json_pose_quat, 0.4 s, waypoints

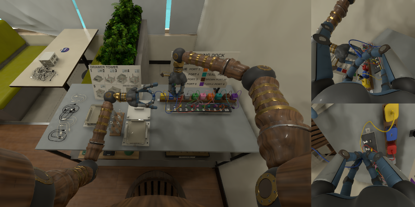R 698 -156 184, -31 -4 -95, 44 -89 -11, 8, tips 0 -16 178, 9 -1 178, 1 12 179, -17 -1 179. L 593 0 281, -1 -100 0, -100 1 0, 0, tips 0 8 161, 115 0 177, 0 -8 161, -115 0 177. Base. Head 0 54. Camera 112 -1 885, 58 0 -81, 0 -100 0
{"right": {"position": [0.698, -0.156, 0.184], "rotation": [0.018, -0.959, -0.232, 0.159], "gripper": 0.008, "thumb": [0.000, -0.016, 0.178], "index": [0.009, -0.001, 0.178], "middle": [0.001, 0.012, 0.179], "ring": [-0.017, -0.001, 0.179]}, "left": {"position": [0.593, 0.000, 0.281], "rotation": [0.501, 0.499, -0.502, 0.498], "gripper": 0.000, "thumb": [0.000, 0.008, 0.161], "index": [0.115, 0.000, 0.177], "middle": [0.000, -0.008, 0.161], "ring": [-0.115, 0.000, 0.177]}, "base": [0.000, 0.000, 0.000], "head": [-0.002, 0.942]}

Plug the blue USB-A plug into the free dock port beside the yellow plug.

{"right": {"position": [0.698, -0.160, 0.114], "rotation": [0.022, -0.958, -0.227, 0.172], "gripper": 0.000, "thumb": [0.000, -0.013, 0.177], "index": [0.004, 0.000, 0.175], "middle": [0.000, 0.006, 0.176], "ring": [-0.012, 0.000, 0.176]}, "left": {"rotation": [0.501, 0.498, -0.502, 0.499], "thumb": [0.000, -0.001, 0.153], "middle": [0.000, 0.009, 0.147], "ring": [-0.116, 0.000, 0.177]}, "head": [-0.001, 0.943]}
